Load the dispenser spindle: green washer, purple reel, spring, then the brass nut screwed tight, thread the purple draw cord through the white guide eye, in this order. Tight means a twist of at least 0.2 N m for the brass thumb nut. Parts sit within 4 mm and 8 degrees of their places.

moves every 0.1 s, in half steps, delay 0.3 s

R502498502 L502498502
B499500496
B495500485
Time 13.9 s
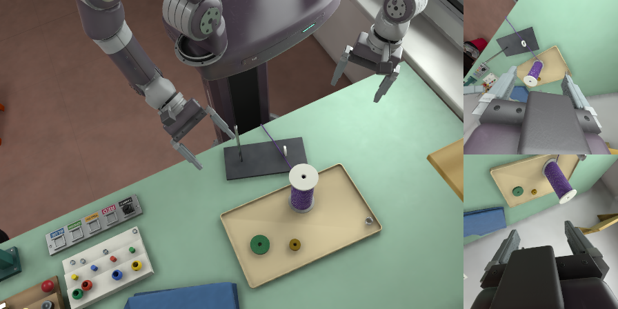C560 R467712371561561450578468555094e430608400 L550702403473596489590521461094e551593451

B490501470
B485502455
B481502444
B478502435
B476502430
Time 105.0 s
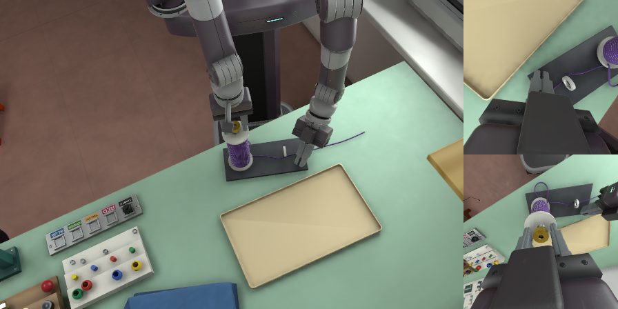C560 R476727397500600500599500514038e463608426 L520770393467581452418500557005e538654427

R499500498500500500493
hold
R499500498500508500500
R499500498500546500500
R499500498500586500493
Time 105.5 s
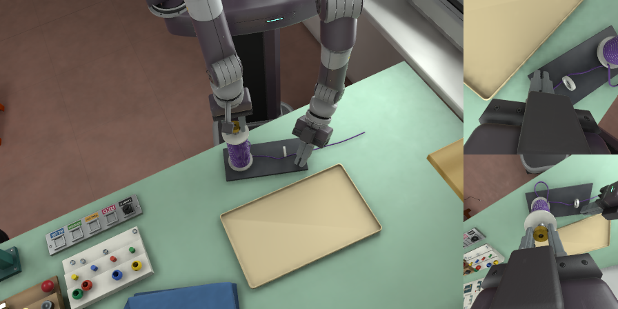C560 R476727396500600500599500514029e462608426 L520770393466581452418500557005e538654427

R499500498500604500504
R499500498500608500500
R499500498501610502500
R499500498501610502500
R499500498501608502500
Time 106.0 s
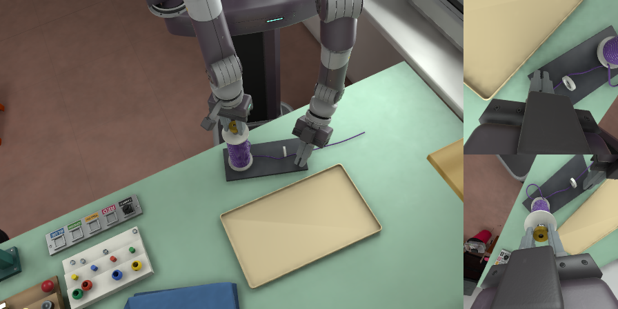C560 R476727396500600500583500445029e462608426 L520770393467581452418500557005e538654427

R499500498501608502500
R499500498501608502500
R499500498501608502500
R499500498501608502500
R499500498501608502500
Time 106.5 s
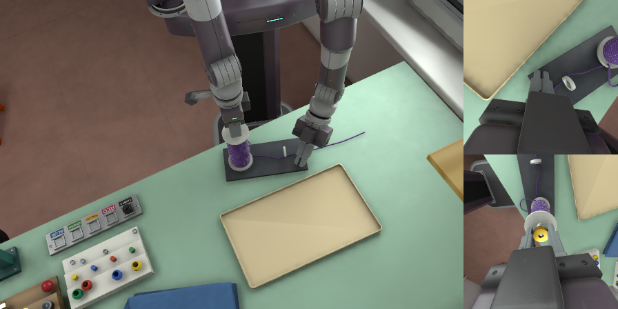C560 R476727396501600500507500400029e462608426 L520770393467581452418500557005e538654427

R499500498501610502500
R499500498501608502500
R499500498501608502500
R499500498501608502500
R499500498501608502500
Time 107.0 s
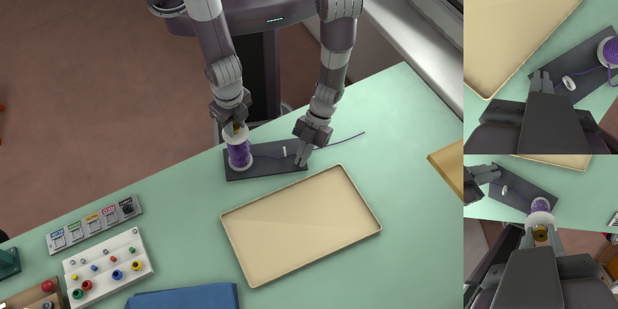C560 R476727397500600500419500441029e462608426 L520770393467581452418500557005e538654427

R499500498499608503500
R499500498499608503500
R499500498499608503500
R499500498501608502500
R499500498501608502500
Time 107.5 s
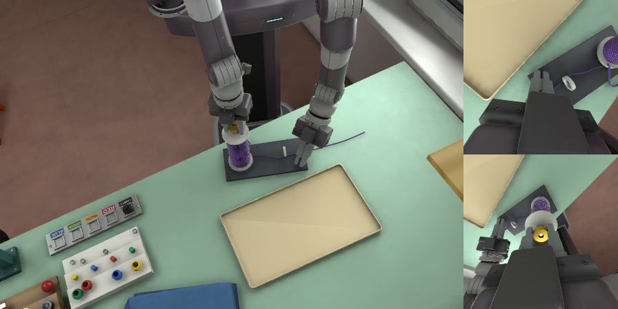C560 R476727397501600500412500547029e462608426 L520770393467581452418500557005e538654427

R499500498501606502500
R499500498501608502500
R499500498501608502500
R499500498501608502500
R500500500501608502500
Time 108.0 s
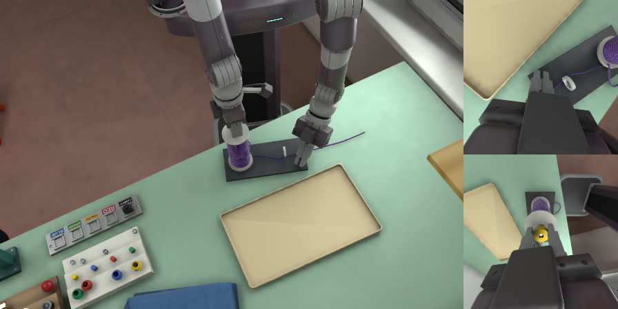C560 R476727396501600500493501600029e462608426 L520770393467581452418500557005e538654427

R500500500501600502500
R500500500501564502500
hold
hold
hold
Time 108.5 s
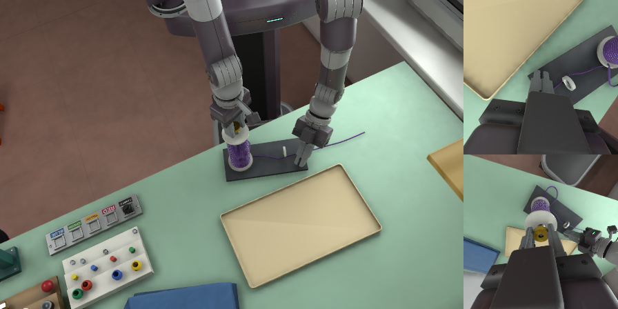C560 R476727396500600499570500571029e462608426 L520770393467581452418500557005e538654427

R500500500500500500510
R500500500500500500509
hold
hold
R500500500501476502500
R500500500500434500500
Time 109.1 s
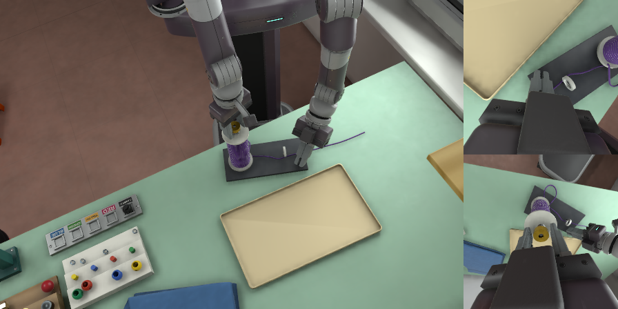C560 R476727396500600499573500569038e462608426 L520770393467581452418500557005e538654427

R501498502502404499500
R499498503502392499500
R500500500500392500500
R500500500500392500500
R500500500500390500500
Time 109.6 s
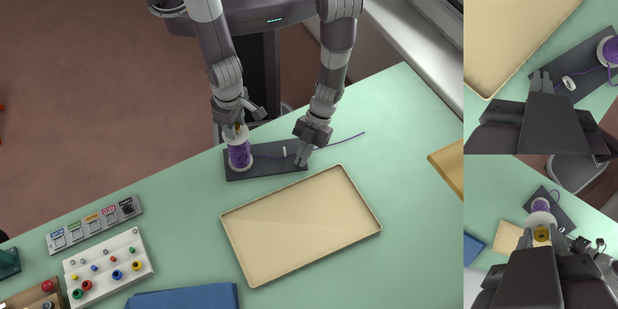C560 R476727396500600500538500592038e463608426 L520770393467581452418500557005e538654427

R500498500502392499500
R501498502502392499500
R501500502499392498500
R500500500499392498500
R500500500500392500500
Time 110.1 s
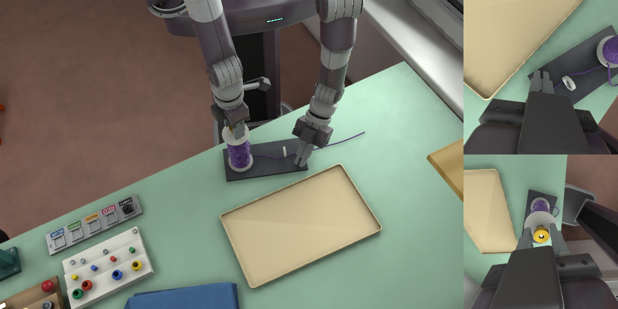C560 R476727396500600500441500581038e463609426 L520770393467581452418500557005e538654427

R500498500500392500500
R501498502502392499500
R500500500500392500500
R502500499500392500500
R501498502500392500500
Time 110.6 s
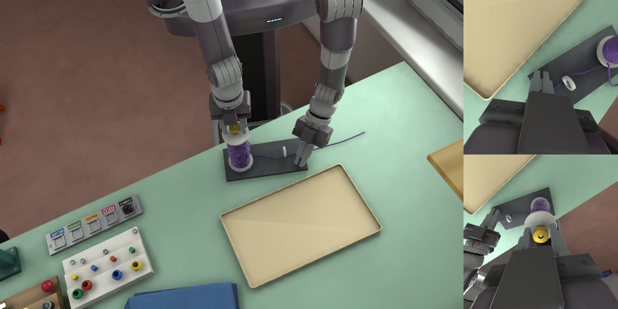C560 R476727396500600500402500482038e462608426 L520770393467581452418500557005e538654427

R501498502500394500500
R500500500500392500500
R500500500500392500500
R500500500500392500500
R500498500500392500500
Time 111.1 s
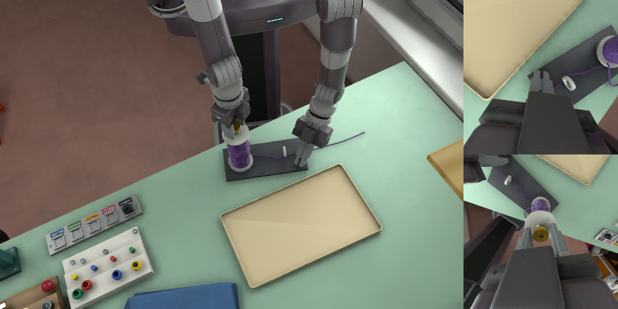C560 R476727396500600500463500407038e463608426 L520770393467581452418500557005e538654427

R500498500500392500500
R501500502502394499500
R501500502502392499500
R500498500499392498500
R500498500499392498500
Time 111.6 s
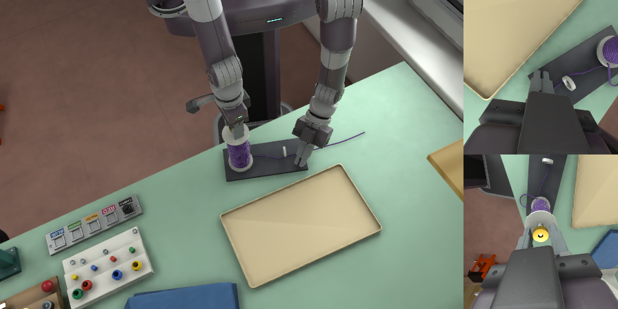C560 R476727396500600500560500420038e463609425 L520770393467581452418500557005e538654427

R500500500500392500500
R502500499500416500500
R503500501500460500500
hold
hold
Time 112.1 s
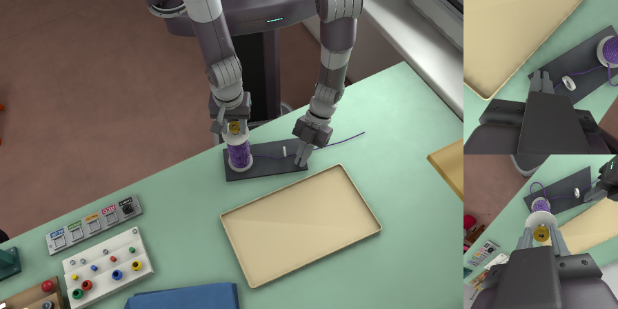C560 R476727396500600500600500498038e463608425 L520770393467581452418500557005e538654427

R500498500500500500493
hold
R500498500500500500493
hold
R500500500500500500493
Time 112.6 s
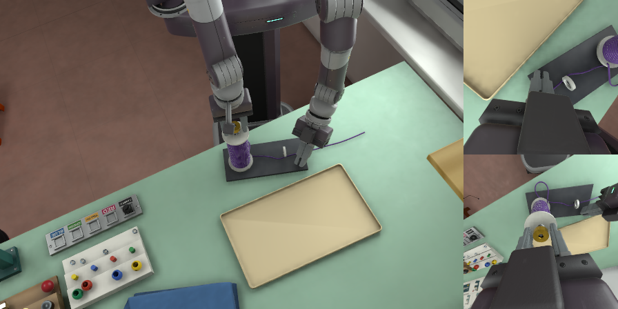C560 R476727396500600500599500516031e463608425 L520770393467581452418500557005e538654427

hold
R500500500500524500500
R500500500500568500500
R500500500500598500500
R500500500500606500500
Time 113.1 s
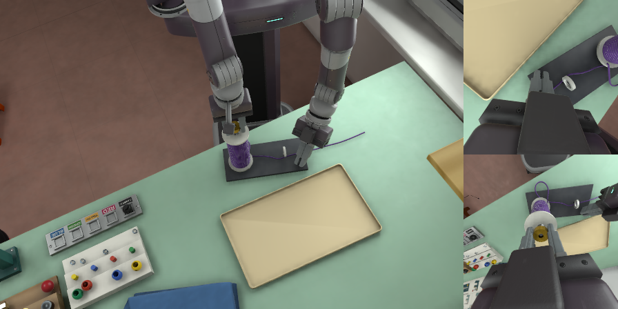C560 R476727396500600500599500516029e463608425 L520770393467581452418500557005e538654427

R500500500498608501500
R500500500499608503500
R500500500501608502500
R500500500500608500500
R500500500501608502500
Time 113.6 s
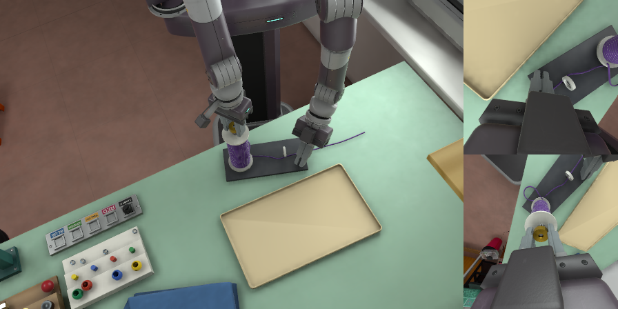C560 R476727396500600500578500438029e462608425 L520770393467581452418500557005e538654427

R502500499501608502500
R502500499501608502500
R502500499501608502500
R502500499501608502500
R501500497500608500500
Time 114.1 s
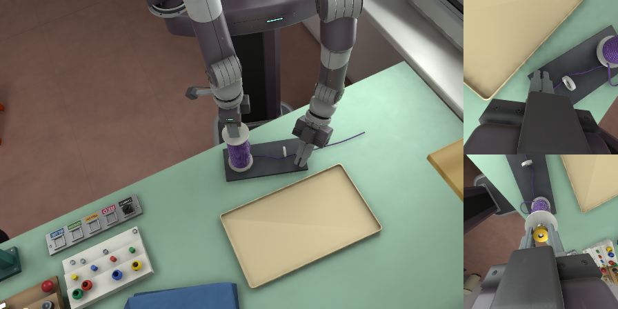C560 R476727396500600500488500401029e462608425 L520770393467581452418500557005e538654427

R501500497500608500500
R501500497500608500500
R499500498500608500500
R499500498501608502500
R499500498501608502500
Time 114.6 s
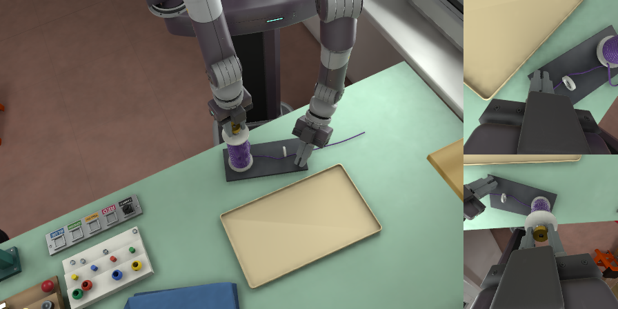C560 R476727396500600500406500467029e462609425 L520770393467581452418500557005e538654427

R499500498499608503500
R499500498499608503500
R499500498501608502500
R499500498501608502500
R497500499501608502500
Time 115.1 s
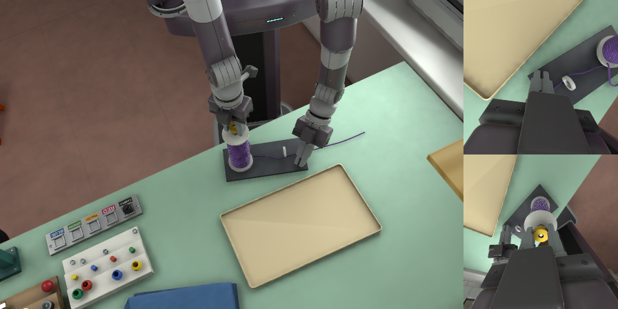C560 R476727396501600500423501563029e463608425 L520770393467581452418500557005e538654427

R497500499501608502500
R498500501501608502500
R498500501501608502500
R498500501503606501500
R498500501503584501500
